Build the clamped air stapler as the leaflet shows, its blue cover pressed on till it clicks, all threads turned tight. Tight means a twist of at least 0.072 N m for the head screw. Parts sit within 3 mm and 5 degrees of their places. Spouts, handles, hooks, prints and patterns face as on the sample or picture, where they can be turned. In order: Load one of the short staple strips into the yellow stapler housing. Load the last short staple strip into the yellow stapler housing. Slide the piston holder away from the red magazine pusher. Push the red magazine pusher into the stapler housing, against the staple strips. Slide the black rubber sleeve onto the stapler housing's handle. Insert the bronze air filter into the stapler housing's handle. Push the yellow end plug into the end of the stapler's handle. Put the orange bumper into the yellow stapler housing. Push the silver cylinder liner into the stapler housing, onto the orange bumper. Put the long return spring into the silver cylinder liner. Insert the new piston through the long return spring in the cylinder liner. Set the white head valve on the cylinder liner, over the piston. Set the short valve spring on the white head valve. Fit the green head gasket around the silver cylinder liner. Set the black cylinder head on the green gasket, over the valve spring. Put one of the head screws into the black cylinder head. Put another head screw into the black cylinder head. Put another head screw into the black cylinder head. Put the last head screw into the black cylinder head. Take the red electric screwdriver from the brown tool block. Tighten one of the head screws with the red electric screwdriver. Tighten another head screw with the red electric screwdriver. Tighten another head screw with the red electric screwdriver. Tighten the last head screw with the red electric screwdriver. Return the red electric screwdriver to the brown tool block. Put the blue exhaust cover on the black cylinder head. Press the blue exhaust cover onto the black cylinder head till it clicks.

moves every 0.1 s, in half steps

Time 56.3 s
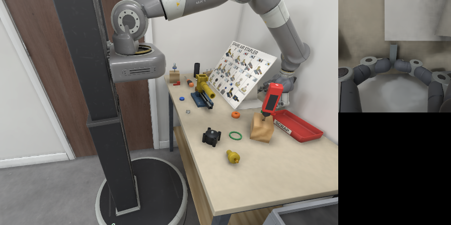C533 R642618455506599515483486598004t500482658i530613666m500509660r470615665e562488430

hold
R500498500t500502499m500496498r500499500
R501488497t500503498i500497502m500494496
R501478493t500505497i500493504m500492495r500498502
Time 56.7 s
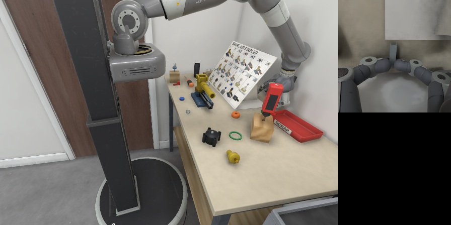C533 R642616454506599515483486598004t500482658i530610668m500509660r470613666e561487429

R500466478i500492505r500492505
R499458466t500506497i500492505m500491496
R501452459i500493504r500493504
R502450461502498499500i500492504r500493504
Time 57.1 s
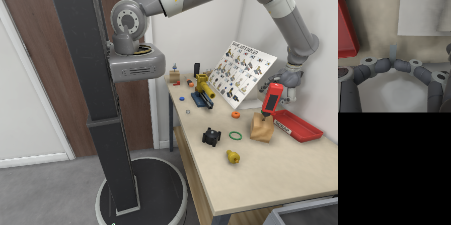C533 R642607447506599515483486598004t500482658i530600674m500509660r470605672e559481425

R502448471r500493504
R502450478502498499500
R504450483503498497500
R504450483504498499500
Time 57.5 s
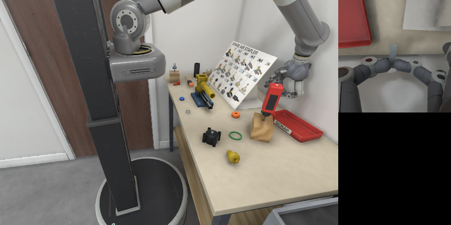C533 R643596442508598517481484597004t500482658i530596676m500509660r470599675e556473420

R503448486502498499500
R505448485501498497500e485470495
R504450488503498497500e483472496
R504448490e484474493
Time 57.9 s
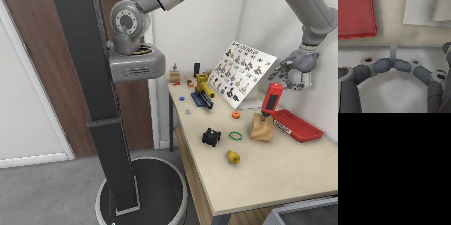C533 R643586440510598519480483596004t500482658i530596676m500509660r470598675e553466418

R504448488501498497500
R503448490501496497500
R503448490501496497500
R503448492501498497500
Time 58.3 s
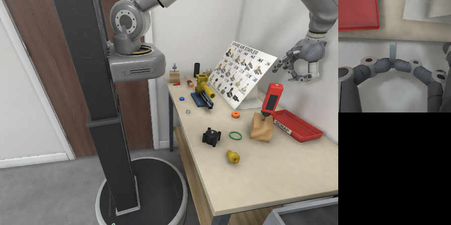C533 R644572437512597520477483596004t500482658i530596676m500509660r470598675e549461416

R503448492501496497500
R501448493501494497500
R501448491500494496500
R498448490499494496500
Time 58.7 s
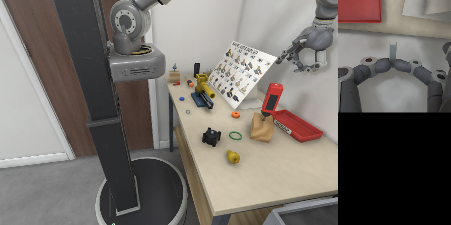C533 R645561435514597521472483595004t500482658i530596676m500509660r470598675e545455415

R497446493499494498500
R498446494501494497500
R497448493500492496500
R494452490
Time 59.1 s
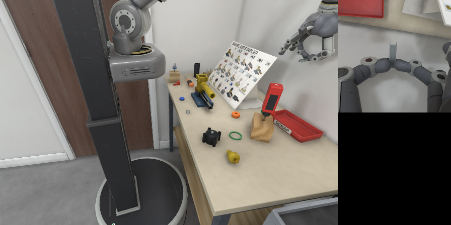C533 R644549434515596522467484593004t500482658i530596676m500509660r470598675e541450414

R485462489498506501500
R478476487500518504500
R464488484500528506500
R454494482500534506500
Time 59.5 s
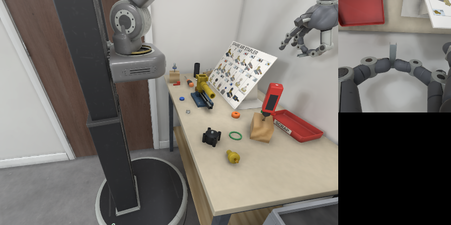C533 R638545430516597519483484597004t500482658i530596676m500509660r470598675e536444414

R446500478499536507500
R441508476499536509500
R436516474499536509500
R431522474499536507500
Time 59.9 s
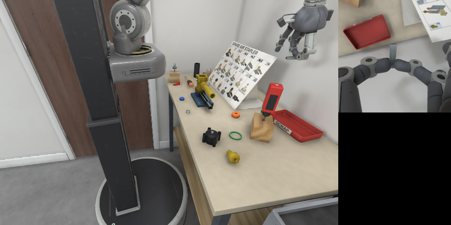C533 R624547425515598514511484598004t500482658i530596676m500509660r470598675e527436416

R428526475498536505500
R426530478498536505500
R426536478498538505500
R425540478496538506500
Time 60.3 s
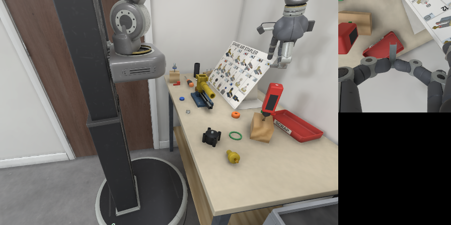C533 R610553420515598509536486592004t500482658i530596676m500509660r470598675e518430418

R422546482496536506500
R422550482495536504500
R422552482494536502500
R421554484494536502500
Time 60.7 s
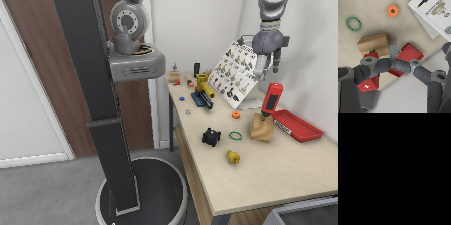C533 R591566415514599501563490577004t500482658i530596676m500509660r470598675e512427421

R422556488494536502500
R423560490494536502500
R425562491494536500500
R428562492493536499500
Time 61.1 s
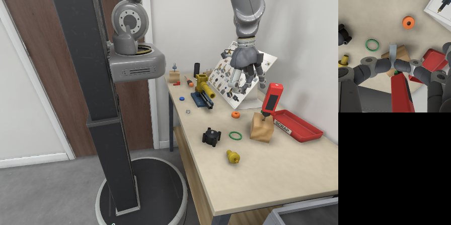C533 R574579413513599493582493556004t500482658i530596676m500509660r470598675e512427426

R431564495495538498500
R437566499495538498500
R446568500493536499500
R452568504492534497500
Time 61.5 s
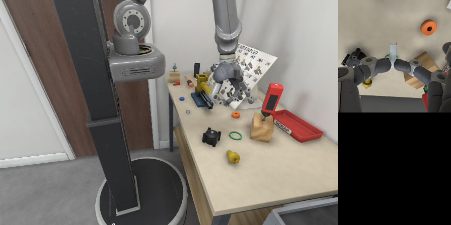C533 R562592412512598486594493534004t500482658i530595676m500509660r470598675e520432436

R464564506494528496500
R475560508497520497500
R487550510499512498500
R496536510
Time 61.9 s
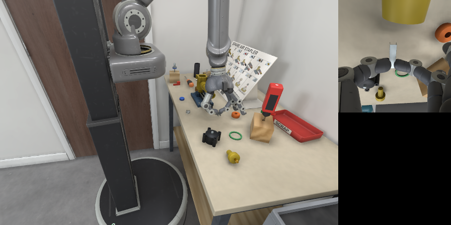C533 R556606414512597481598491518004t500482658i530595676m500509660r470598675e531442443

R499518507
hold
hold
hold
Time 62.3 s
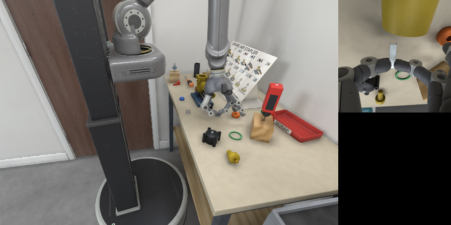C533 R556608414512597481598491518004t500482658i530595676m500509660r470598675e533444444

R499500513499500503500
R497500529498502505500
R495498541496502506500
R495498541496502506500
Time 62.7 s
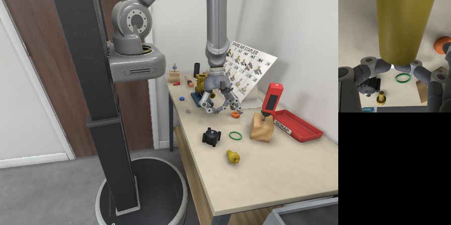C533 R555607421508597479598495518004t500482658i530595676m500509660r470598675e530445451

R496500534498502505500
R497500525
R497500519501500502500
R497500514
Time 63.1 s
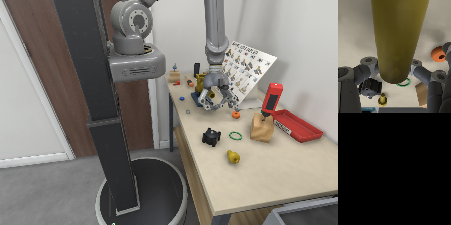C533 R554607426506598479599497517004t500482658i530595676m500509660r470598675e528445458

R498500516
R497500519
R496500523
R495500526
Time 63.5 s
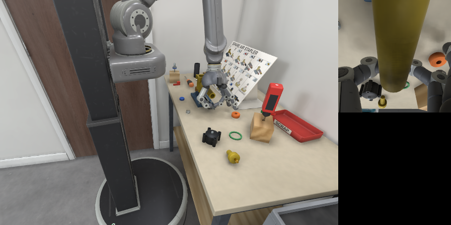C533 R553607431506598479599497517004t500482658i530595676m500509660r470598675e526445462

R495500526
R498500527
R497500525
R496500521
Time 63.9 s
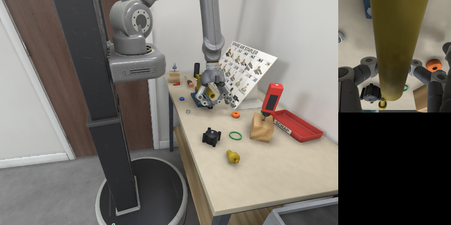C533 R553607436506598479599497517004t500482658i530595676m500509660r470598675e523446466

R496500512
hold
hold
Rt500504498m500493496r500499500
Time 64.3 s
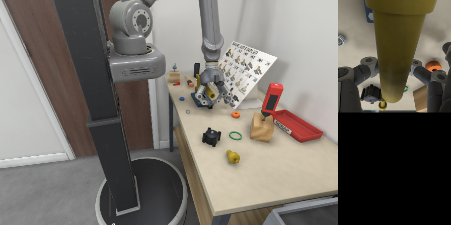C533 R552607437506598479599497517004t500482658i530595676m500509660r470598675e522446467

Rt500501500m500498499
Rt500499500m500501500r500501500
Rt500498500m500502500r500501500
Rt500496500m500504500
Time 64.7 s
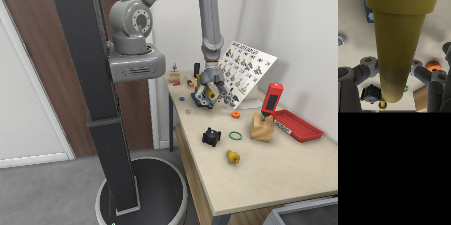C533 R552607437506598479599497517006t500481658i530595676m500510660r470599675e522446467

Rt500497500i500512494m500508500r500510494
Rt500500499i500517491r500518488
Rt500502500i500517490r500519487
Rt500502500i500516489r500515489
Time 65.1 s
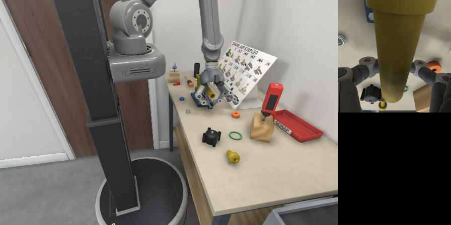C533 R552607437506598479599497517014t500480658i530612667m500517660r470616664e522446467

Ri500513490r500510492
Ri500509492r500506495
Ri500505495r500504497
hold
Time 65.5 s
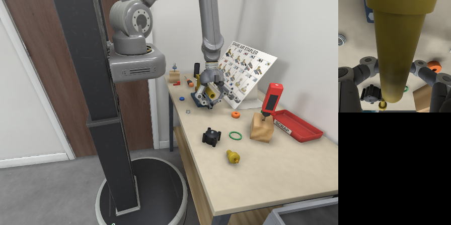C533 R552607437506598479599497517013t500481658i530623658m500517660r470625657e522446467

R501498497
R504492488
R505484474
R505478459
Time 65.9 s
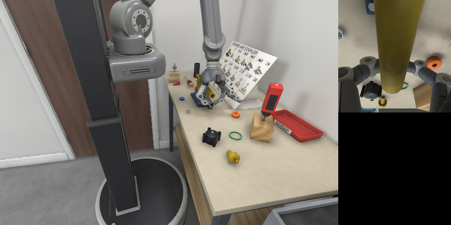C533 R553605433506598479599497517013t500481658i530624657m500517660r470625657e522444465

R508468450t500496500m500504500
R506444457t500487501m500512500e465460471
R500422474500502500500t500482503m500520505e432448482
R490422517502504499500t500481510m500525517e414450500
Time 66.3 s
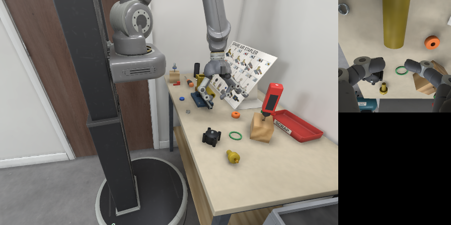C533 R554592426507598480599497516040t500468660i530624657m500532664r470625657e515436457

R478434558504504500500t500475517m500522516e409456508
R471446583504504500500m500515510e413464509
R468456592504506500500m500507503
R465464596504504500500
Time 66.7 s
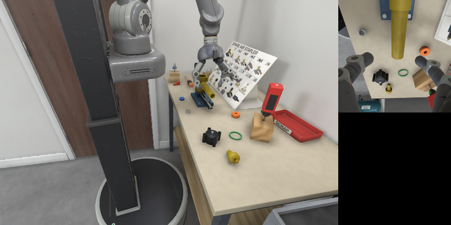C533 R547580444506598484599496512082t500446677i530624657m500551678r470625657e496427458

R464470598504504500500
R462476599504504500500
R462480599506504500500
R462488599506502500500
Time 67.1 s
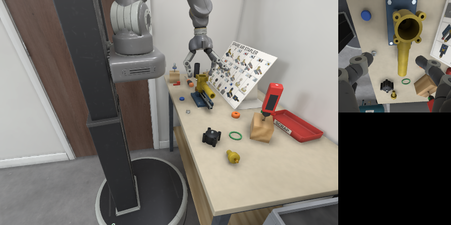C533 R539575466507599487599494509082t500446676i530624657m500551678r470625657e483425460

R460494600506502500500
R460500600506502500500
R460506600505502502500
R462512599505502502500
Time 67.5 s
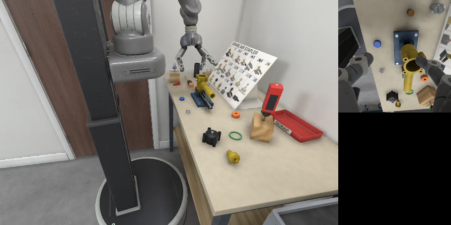C533 R530576488506599490600494507082t500446676i530624657m500551678r470625657e476426465

R461516597507504501500e478522543
R461520597507504501500
R461522597507502501500
R463526597508502503500
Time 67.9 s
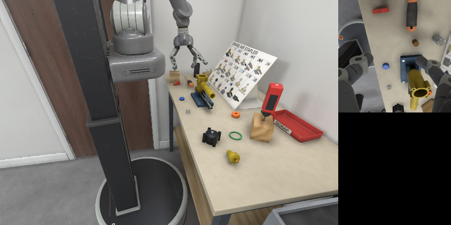C533 R521580510505600494600495505082t500446676i530624657m500551678r470625657e471432476

R464528594
R464528594505502502500
R462528595507502501500
R466526587507502501500
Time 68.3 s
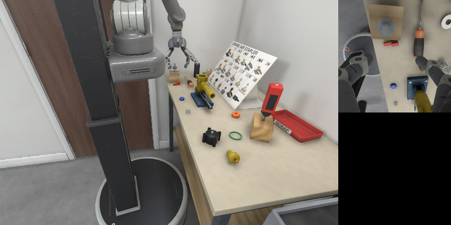C533 R513587531504600497600496503082t500446676i530624657m500551678r470625657e468440486

R471522574505502502500
R479516556505502502500
R487510537
R494504517
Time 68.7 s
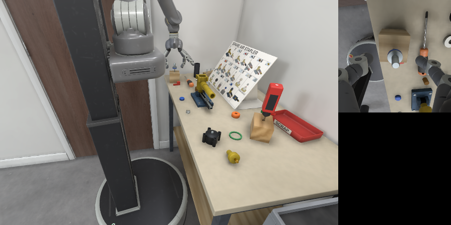C533 R509590542503600499600497501082t500446676i530624657m500551678r470625657e466446492

hold
hold
hold
R500500500
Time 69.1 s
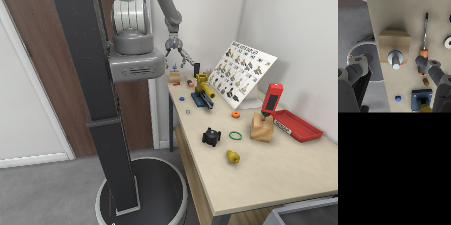C533 R509590542503600500600497501082t500446676i530624657m500551678r470625657e466446493

R500508500
R502524499e501516513
R502540499e504524522
R503552501e511530528
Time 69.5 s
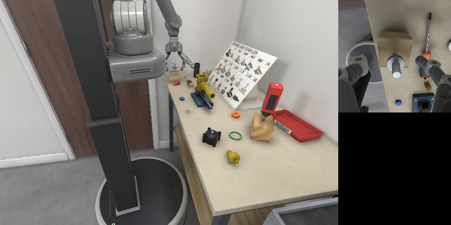C533 R509597542503600499600497502082t500446676i530624657m500551678r470625657e467449495

R503554501e515532526
R502544499e513526521
R499532498e510518515
R499526498e509516512
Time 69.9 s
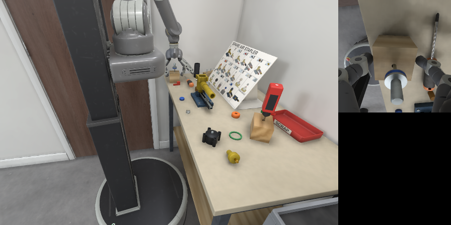C533 R509606542503600499600497502082t500446676i530624657m500551678r470625657e469455500

R500520500e506512509
Re503506503
R500500500
hold
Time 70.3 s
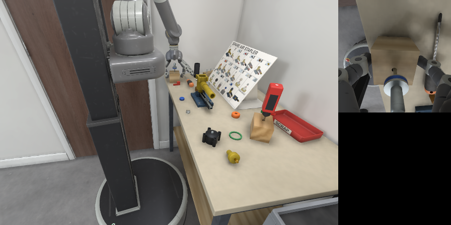C533 R509608542503600500600497502082t500446676i530624657m500551678r470625657e470457501

hold
Rt500505500m500495500
hold
Rt500505499m500495499
Rt500505496m500495496
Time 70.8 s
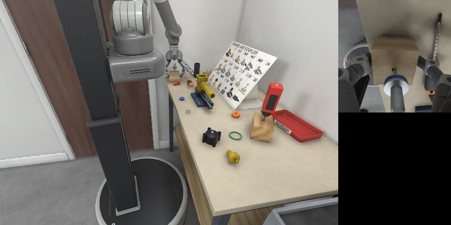C533 R509608542503600500600497502075t500450676i530624657m500548678r470625657e470456501

Rt500505494m500494493
Rt500503496m500495492
Rt500501501m500498501
Rt500506502i500497503m500492503r500498502
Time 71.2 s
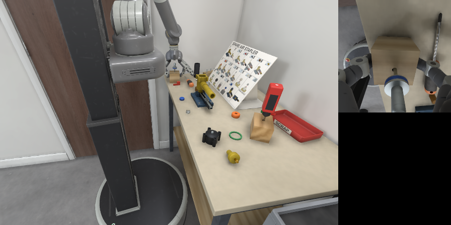C533 R509608542503600500600497502068t500453672i530624657m500544671r470625657e470457501

Rt500510501i500494505m500486502r500494506
Rt500512499i500493506m500483498r500491508
Ri500492506r500492507
Ri500492506r500492506
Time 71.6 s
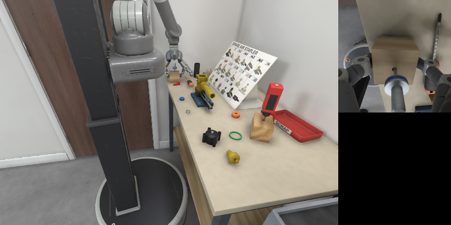C533 R509607542503600500600497502065t500454674i530617663m500542675r470617664e470456501

Ri500492506r500492506
Ri500492505
Ri500492505r500498501
R498502505i500492505
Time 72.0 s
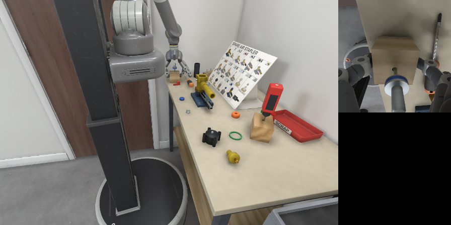C533 R509607542503600500600497502065t500454674i530609669m500542675r470609670e470456501

R494502517i500492505
R492502529i500492504r500497502
R491502536i500493503r500495503
R490502534
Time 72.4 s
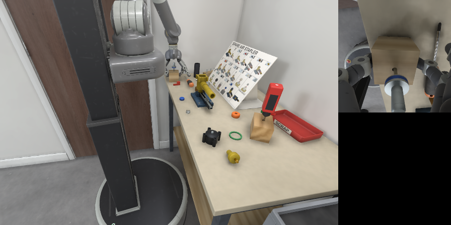C533 R508608547503600499600497502065t500454674i530598675m500542675r470605672e468459503

R490502530i500497502r500498501
R492502523i500498501r500499501
hold
hold
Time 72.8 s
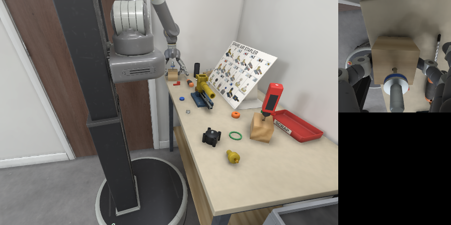C533 R506608552503600499600497501065t500454674i530595676m500542675r470604673e467461504

Rr500504497
hold
Rt500506499m500491498r500502499
Rt500501500m500499500r500498501
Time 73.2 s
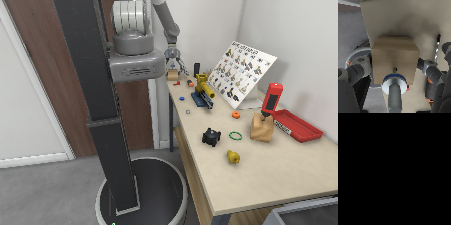C533 R506608552503600500600497501065t500454674i530595676m500543675r470607671e467460504

Rt500499502m500501502
Rt500497502m500502503r500497502
R500500500t500496502m500503503r500499501
Rt500495501i500507497m500505502r500505497
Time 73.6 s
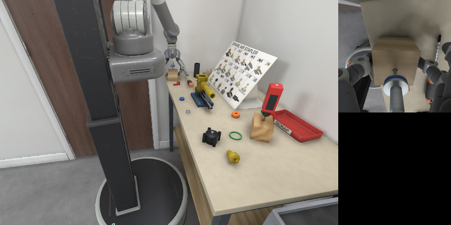C533 R506608552503600500600497502070t500452675i530595676m500545677r470604673e467461504

Rt500496500i500518490r500510493
R500500500t500496500i500520488m500504500r500515489
Ri500518488
Ri500513491r500509493
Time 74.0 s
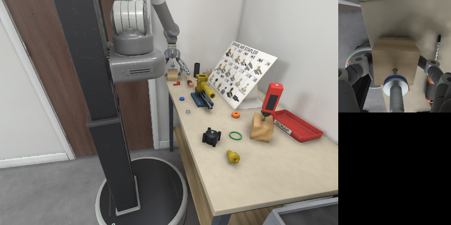C533 R506608552503600500600497502080t500447676i530614665m500551678r470615665e467461504

Ri500509493r500505496
Ri500505495r500505496
Ri500502498r500505496
Ri500505496r500505496
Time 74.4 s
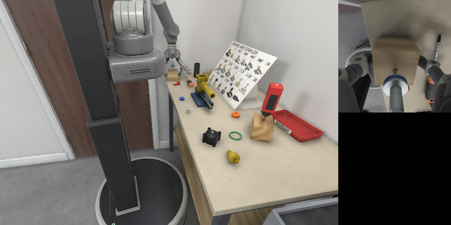C533 R506608552503600500600497502081t500447676i530620661m500551678r470620661e467461504

Ri500505496r500504496
R500494500
R500480500r500504496
R500468500
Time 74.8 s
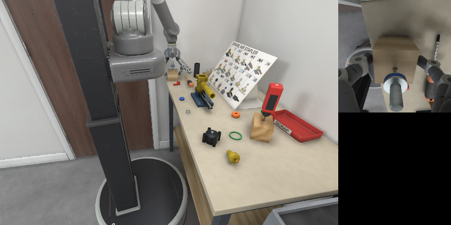C533 R506606552503600500600497502081t500447676i530624658m500551678r470620661e466459503

R499462498
R500458500
R500450500
R498448501
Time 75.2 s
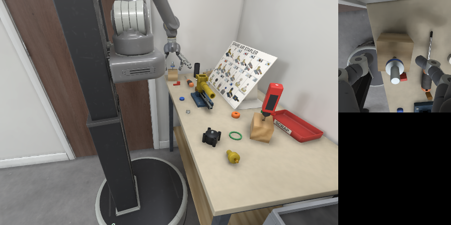C533 R506596552503600500600497502081t500447676i530623658m500551678r470621660e465453499

R497458499
R499476498r500505496e490488491
R500490500e493496499
Rr500503497e498500501
